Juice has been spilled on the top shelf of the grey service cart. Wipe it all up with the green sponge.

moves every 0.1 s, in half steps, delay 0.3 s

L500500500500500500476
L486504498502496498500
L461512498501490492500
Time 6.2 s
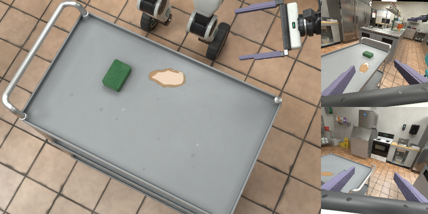C573 R392753478486530405401498514128e402804564 L549797394405531500492473596128e620806462

L435522497502484486500
L416528494503478483500
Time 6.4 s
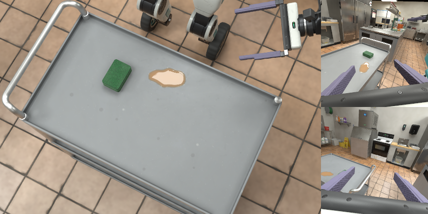C573 R392753478486530405401498514128e402804564 L548797393405532500490473596128e620806462

L408530493505474481500
L406530493503472479500
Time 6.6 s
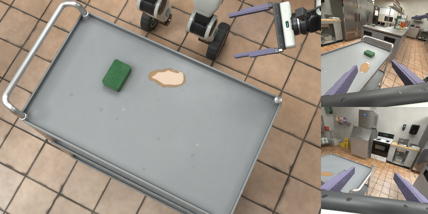C573 R392753478486530405401498514128e402804564 L541799393407537494484473595104e620806463

L406528495503474479500
L404528496503474481500e503462431
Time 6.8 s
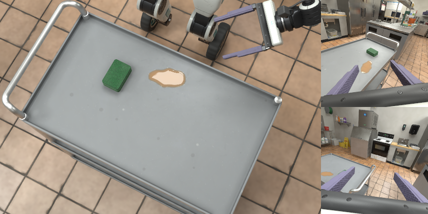C573 R392753478486530405401498514128e402804564 L530803392411544487473473592104e621805462

L408528497503474481500e484470414
L418526497503476483500e451504415
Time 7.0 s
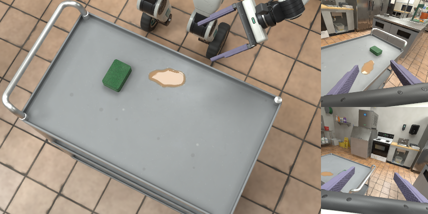C573 R392753478486530405401498514128e402804564 L520806392417551479462474589104e623801457

L422524495501476484500e408552424
L414526494503476483500e375564421
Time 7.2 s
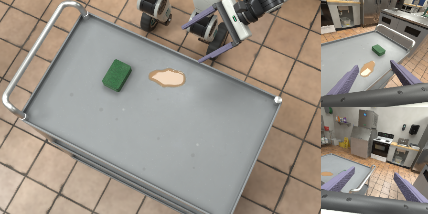C573 R392753478486530406401498514128e402804564 L510809391423558472452476584104e621797447

L408526495503474481500e357550420
L408528495503474479500
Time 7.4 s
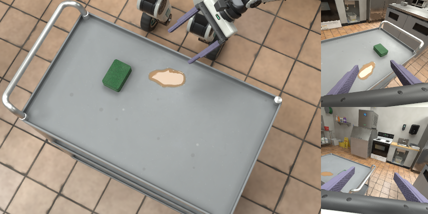C573 R392753478486530406401498514128e402804564 L499813391432564465441480578104e612803439

L408526497503474479500
L407526499505476481500e352496454
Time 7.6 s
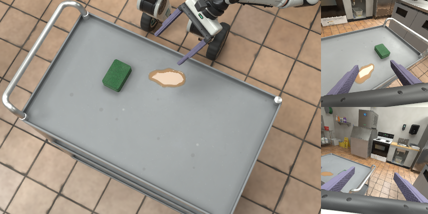C573 R392753478486530406401498514128e402804564 L491815390438568461434482573104e596808430

L409526499505476481500e370464449
L413526498503476481500e382444451
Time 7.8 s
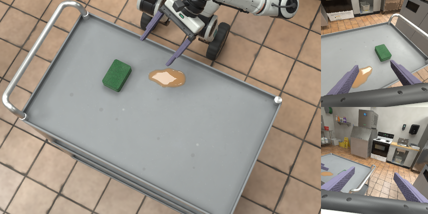C573 R392753478486530406401498514128e402804564 L481818390448573456426487566104e578811424

L423524499501478484500e394440463
L441518500502484488500e419450479
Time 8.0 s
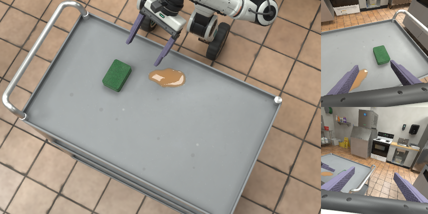C573 R392753478486530406401498514128e402804564 L471821390458577453419492558104e564808418

L462512500503490491500e447464488
L482506501e477482496
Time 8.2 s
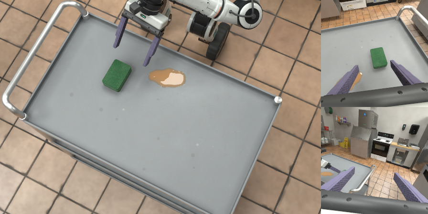C573 R392753478486530406401498514128e402804564 L462824389468580450414497551104e551801414

hold
hold
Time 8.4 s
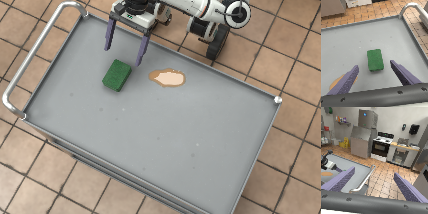C573 R392753478486530406401498514128e402804564 L457825389474582449412501547104e545797412

hold
L493516483500500500486e503490493
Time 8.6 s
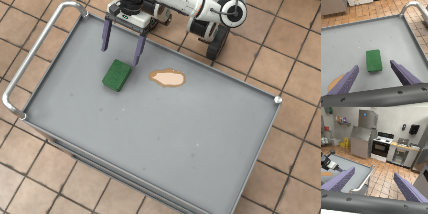C573 R392753478486530405401498514128e402804564 L457825389473582449412501547104e544796412

L485532468e504482487
L484540464e504480487
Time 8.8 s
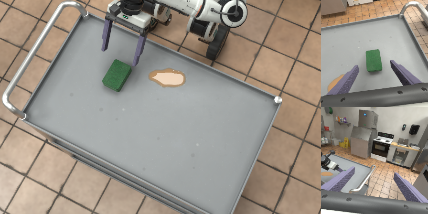C573 R392753478486530405401498514128e402804564 L457825389473582449412500547104e544796412

L485540468e503484491
L488538476e502494498
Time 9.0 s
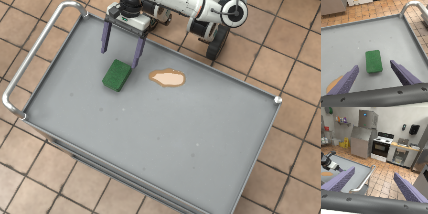C573 R392753478486530405401498514128e402804564 L455829386474582449412501547104e545794411

L491536481
L491534485
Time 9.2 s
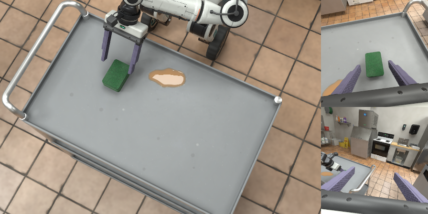C573 R392753478486530405401498514128e402804564 L453833382474582449412501547090e545792410

L492530489
L497518494
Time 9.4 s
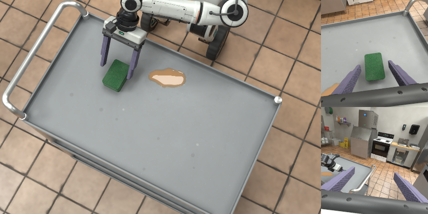C573 R392753478486530405401498514128e402804564 L452837380474582449412501547090e545793410

hold
hold
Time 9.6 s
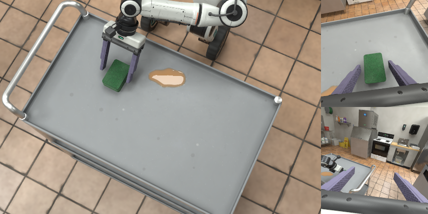C573 R392753478486530405401498514128e402804564 L451841379473582449412500547090e544794411

L500500500500500500462
hold
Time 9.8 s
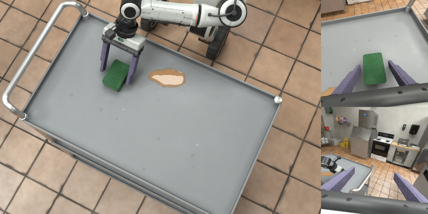C573 R392753478486530405401498514128e402804564 L452842379473582449412500547090e544794411

hold
hold
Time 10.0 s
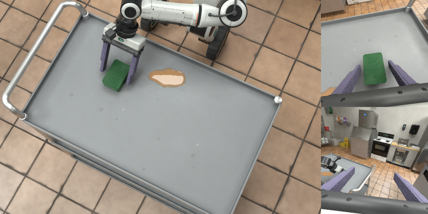C573 R392753478486530405401498514128e402804564 L452842379473582449412500547090e544794411

hold
hold
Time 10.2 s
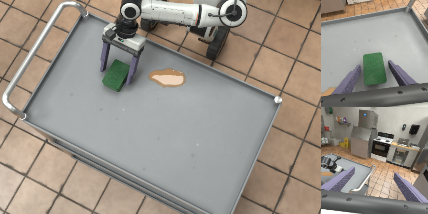C573 R392753478486530405401498514128e402804564 L452842379473582449412500547076e544794411

hold
hold
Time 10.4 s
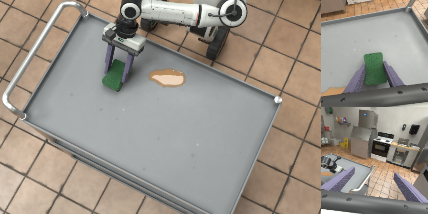C573 R392753478486530405401498514128e402804564 L452841379473582449412500547054e544794411

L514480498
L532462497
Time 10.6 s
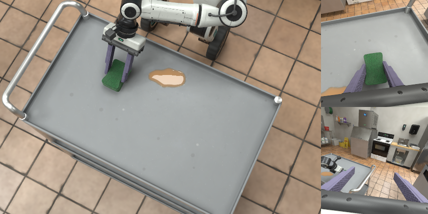C573 R392753478486530405401498514128e402804564 L452842379473582449412500547053e544794411

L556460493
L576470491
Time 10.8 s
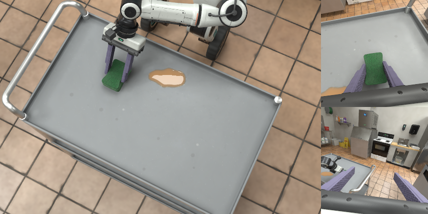C573 R391753478486530405401498514128e402804564 L453840378473582449412500547053e545794411

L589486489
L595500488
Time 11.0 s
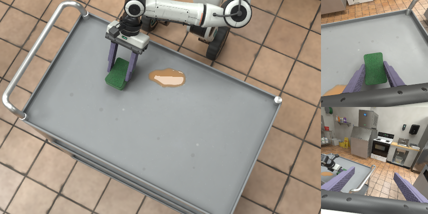C573 R392753478486530405401498514128e402804564 L458835378473582449412500547060e551792409

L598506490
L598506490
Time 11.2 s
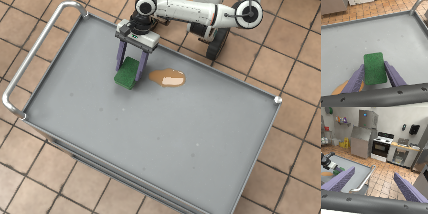C573 R392753478486530405401498514128e402804564 L468833377473582449412500547063e560792408

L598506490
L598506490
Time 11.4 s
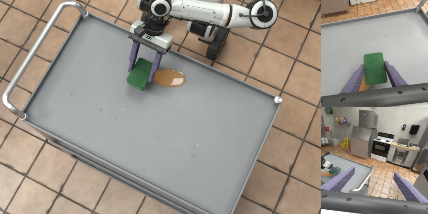C573 R392753478486530405401498514128e402804564 L481834376473582449412500547064e571792408

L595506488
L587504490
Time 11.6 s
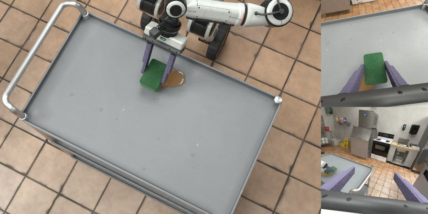C573 R392753478486530405401498514128e402804564 L492835375473582449412500547065e582790410

L568504493
L548502494
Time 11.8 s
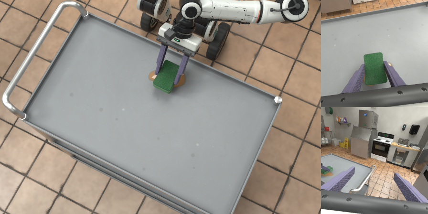C573 R392753478486530405401498514128e402804564 L500835374473582449412500547053e593788413

L526502498
hold
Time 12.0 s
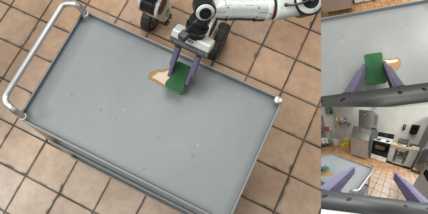C573 R392753478486530405401498514128e402804564 L508835373473582449412500547053e601785416

hold
hold
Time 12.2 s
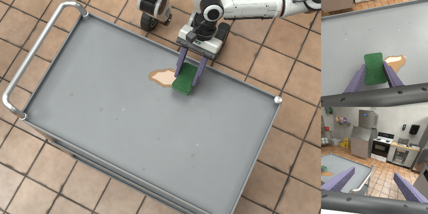C573 R392753478486530405401498514128e402804564 L511836373473582449412500547053e604784417

L500514500
L500528500
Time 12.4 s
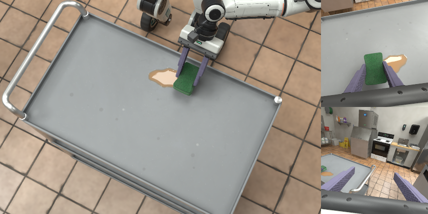C573 R392753478486530405401498514128e402804564 L511836373473582449412500547053e604784418

L500532500
L496528501
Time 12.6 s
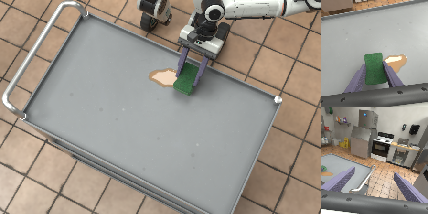C573 R392753478486530405401498514128e402804564 L511838373473582449412501547053e604784418

L483518505
L467508511e471512487
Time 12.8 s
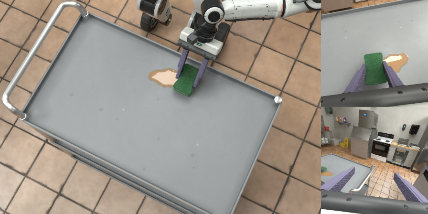C573 R392753478486530405401498514128e402804564 L511840372473582449412500547053e604786418

L458504515
L456504515
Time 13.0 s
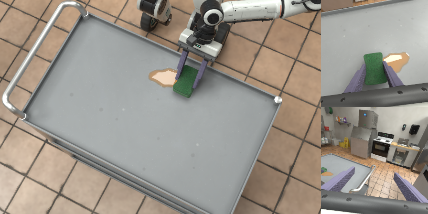C573 R392752478486530405401498514128e402804564 L510842373473582449412501547053e602787418

L456502513
L456502513
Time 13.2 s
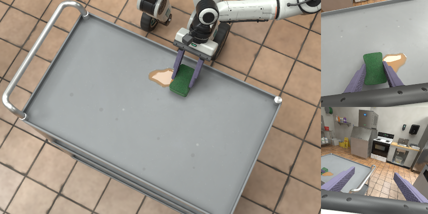C573 R392753478486530405401498514128e402804564 L506842374473582449412501547053e598788416

L456504515
L456502515
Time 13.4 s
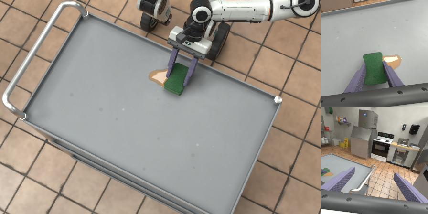C573 R392753478486530405401498514128e402804564 L501842375474582449412501547053e594790415

L456502515
L456504513
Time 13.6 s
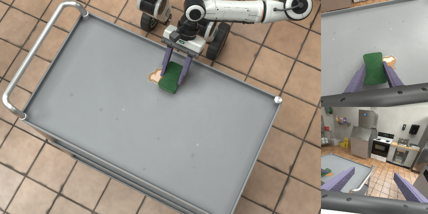C573 R392753478486530405401498514128e402804564 L496842377474582449412501547053e589792413

L456502513
L456502515
